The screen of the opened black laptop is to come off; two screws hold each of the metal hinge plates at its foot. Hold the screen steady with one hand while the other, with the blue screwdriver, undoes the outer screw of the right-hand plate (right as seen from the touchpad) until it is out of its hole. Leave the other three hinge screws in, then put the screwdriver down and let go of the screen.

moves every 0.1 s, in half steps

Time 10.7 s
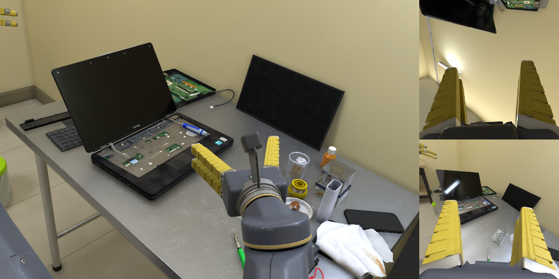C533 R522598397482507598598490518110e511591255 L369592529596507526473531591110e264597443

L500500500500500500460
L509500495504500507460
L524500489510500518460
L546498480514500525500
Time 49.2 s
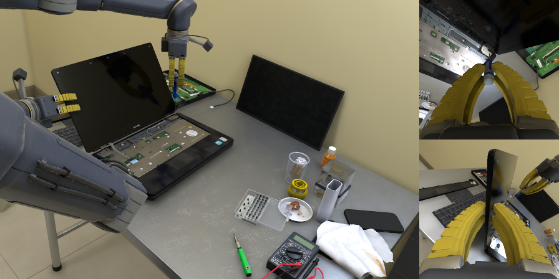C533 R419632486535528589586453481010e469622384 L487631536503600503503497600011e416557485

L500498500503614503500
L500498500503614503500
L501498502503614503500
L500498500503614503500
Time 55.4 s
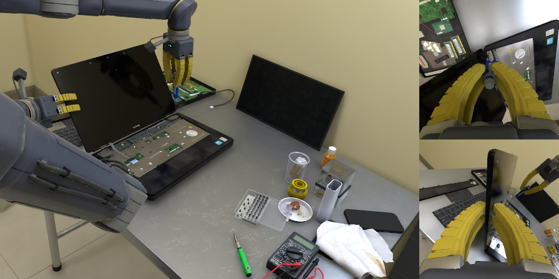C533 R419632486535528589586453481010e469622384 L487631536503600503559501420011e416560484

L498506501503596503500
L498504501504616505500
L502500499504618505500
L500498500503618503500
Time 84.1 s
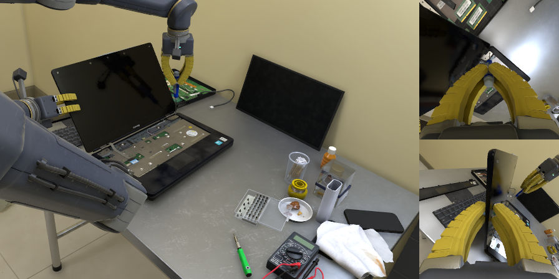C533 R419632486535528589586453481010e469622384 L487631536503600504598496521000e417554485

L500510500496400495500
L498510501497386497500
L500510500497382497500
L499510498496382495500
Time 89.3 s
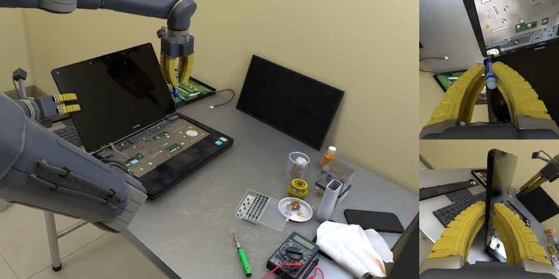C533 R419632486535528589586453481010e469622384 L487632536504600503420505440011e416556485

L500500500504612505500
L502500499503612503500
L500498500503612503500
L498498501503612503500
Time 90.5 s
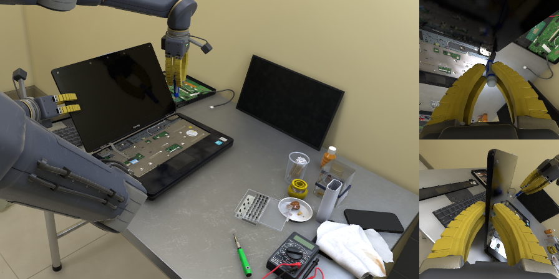C533 R419632486535528589586453481010e469622384 L487631536503600503531496595011e417554485

L500498500503612503500
L498500501503610503500
L498498501503612503500
L501498498503614503500
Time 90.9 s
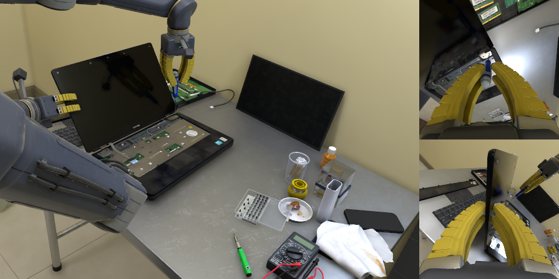C533 R419632486535529589586453481010e469622384 L487631536503600503591496540011e417554485

L500498500503598503500
L498500501502556501500
hold
L500500500500502500500
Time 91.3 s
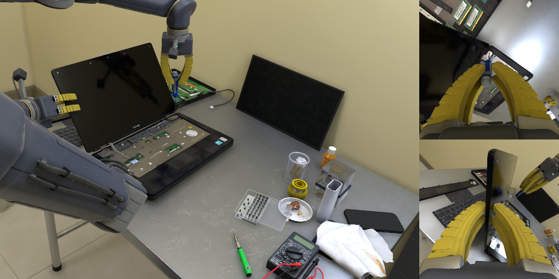C533 R419632486535528589586453481010e469622384 L487631536504600503600496506011e416553486

hold
hold
L500500500500500500489
hold
hold
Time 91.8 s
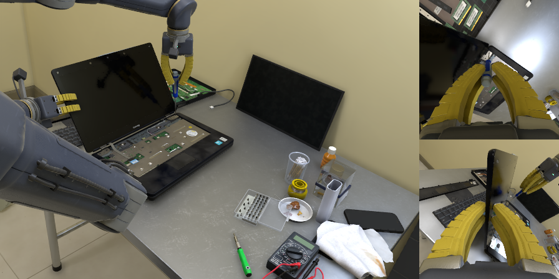C533 R419632486535528589586453481010e469622384 L487631536504600503600496505010e416553485

hold
hold
hold
hold
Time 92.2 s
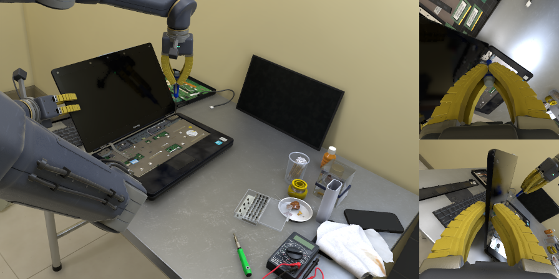C533 R419632486535528589586453481010e469622384 L487631536504600503600496505000e416553485

L500506500
L501510502500492500500
L500510500498452501500
L499510498498412499500
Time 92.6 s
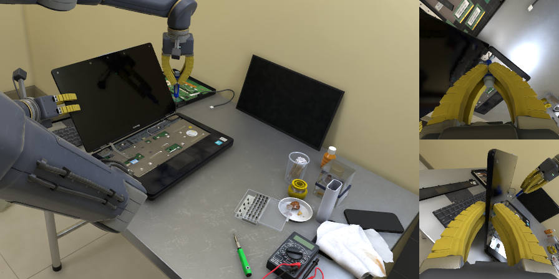C533 R419632486535528589586453481010e469622384 L487631536503600503598496520000e418554484

L498510499497392497500
L498510501497388497500
L498510501495388497500
L499510498497386497500
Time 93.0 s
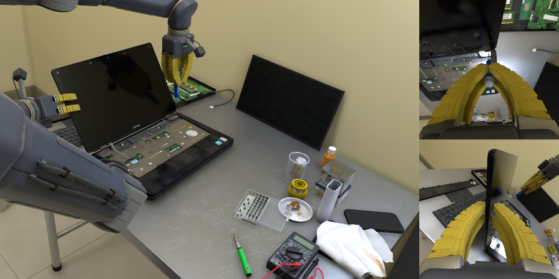C533 R419632486535528589586453481010e469622384 L487631536503600503553496585000e418554484

L499510498497386497500
L499510498497388497500
L498510501497388497500
L498510501497386497500
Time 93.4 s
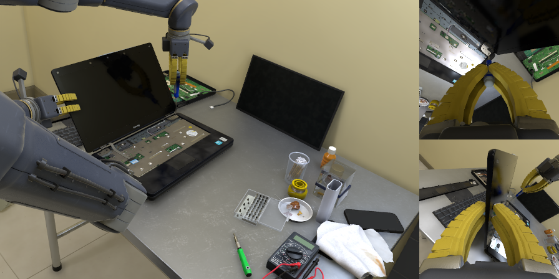C533 R419632486535528589586453481010e469622384 L487631536503600504472497596000e418555484

L499510498496386495500
L499510498497388497500
L498510499497388497500
L499510498497388497500
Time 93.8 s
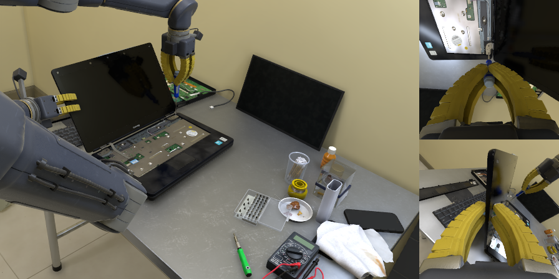C533 R419632486535529589586453481010e469622384 L487631536503600504410501543000e418555484

L498510501497388497500
L498510501494386495500
L499510498496386495500
L499510498497386497500
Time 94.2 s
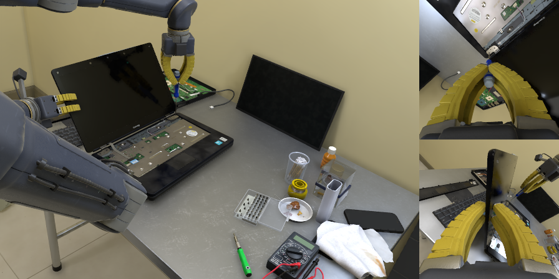C533 R419632486535528589586453481010e469622384 L487631536503600504408505462000e417555484

L499510498497388497500
L498510499495388497500
L496510501495386497500
L498510501497386497500
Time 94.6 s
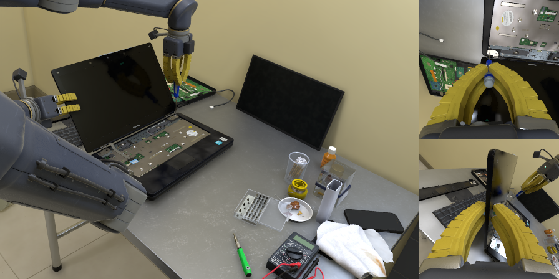C533 R419632486535528589586453481010e469622384 L487631536503600503467504406000e418556484

L499510498497388497500
L498510499497388497500e496514499
L499510498497390497500
L498510501497424497500
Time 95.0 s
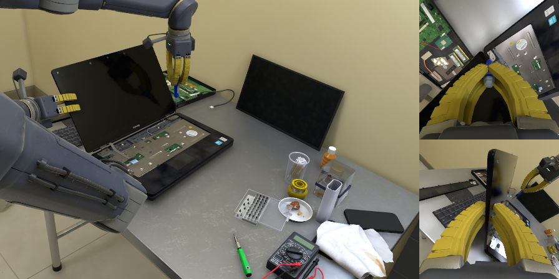C533 R419632486535528589586453481010e469622384 L487631536503600504547502412000e417557484

L498510501498468499500
hold
hold
L500500500
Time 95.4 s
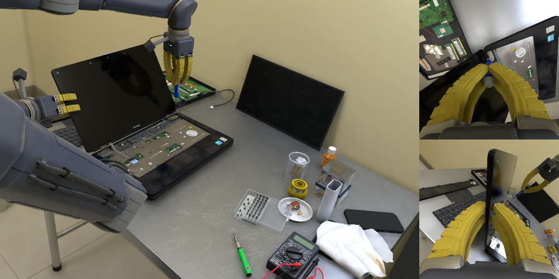C533 R419632486535528589586453481010e469622384 L487631536503600503559501419000e417557484

hold
hold
hold
L500502500500500500510
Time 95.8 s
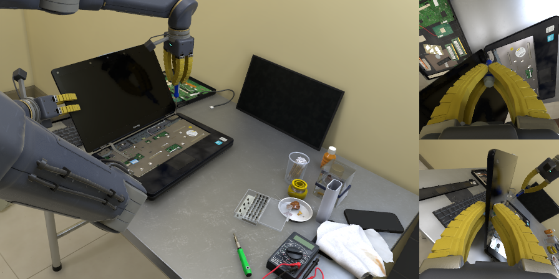C533 R419632486535528589586453481010e469622384 L487631536503600503559501419000e418557484

L500502500500500500504
hold
hold
hold
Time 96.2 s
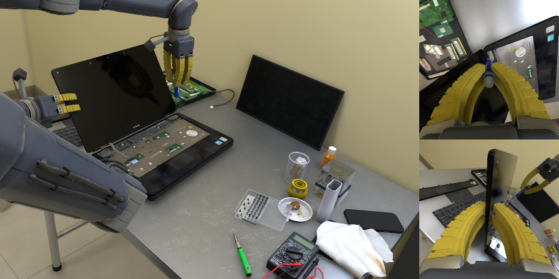C533 R419632486535528589586453481010e469622384 L487631536503600503559501419017e418557484

hold
hold
hold
L500500500500506500500
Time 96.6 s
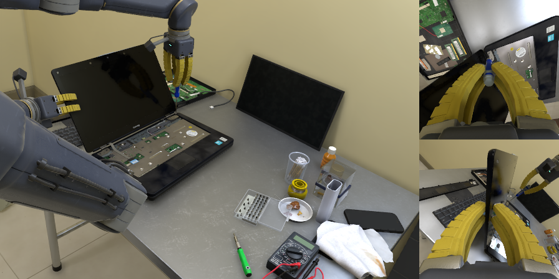C533 R419632486535528589586453481010e469622384 L487631536503600503559501419011e418557484

L498502501502544501500
L498506501503588503500
L498506499503612503500
L501502498503616503500
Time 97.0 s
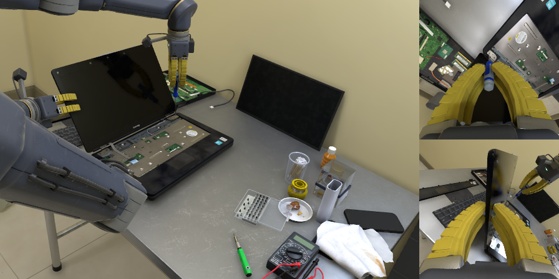C533 R419632486535529589586453481010e468622384 L487632536503600503508503400011e417557484

L498498501504616505500
L501498498504618505500
L500500500503618503500
L498500501503616503500
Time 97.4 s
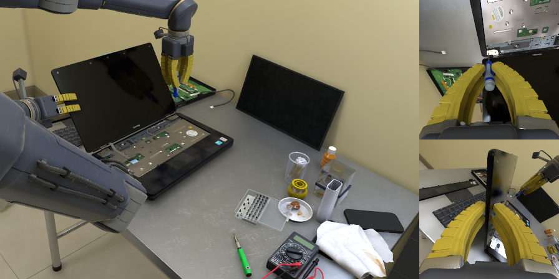C533 R419632486535528589586453481010e469622384 L487632536503600503428504430011e417556484

L500498500503616503500
L500498500503618503500
L502500499503618503500
L500498500505616503500
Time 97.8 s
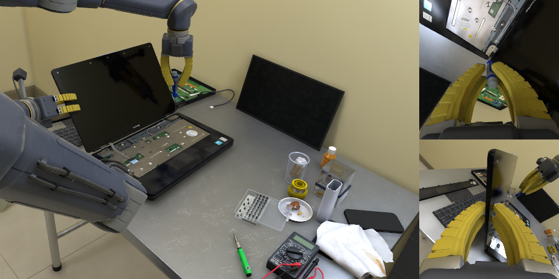C533 R419632486535528589586453481010e469622384 L487632536503600503401503510011e417556485

L500498500506616505500
L498498501504616505500
L503498497501618504500
L500498500503618503500
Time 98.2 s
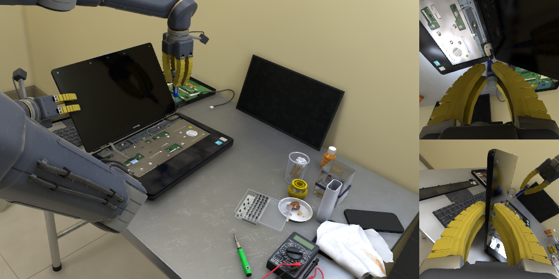C533 R419632486535528589586453481010e469622384 L487631536503600503444499583011e416555485

L500500500503618503500
L500500500504616505500
L500500500504616505500
L500498500503616503500
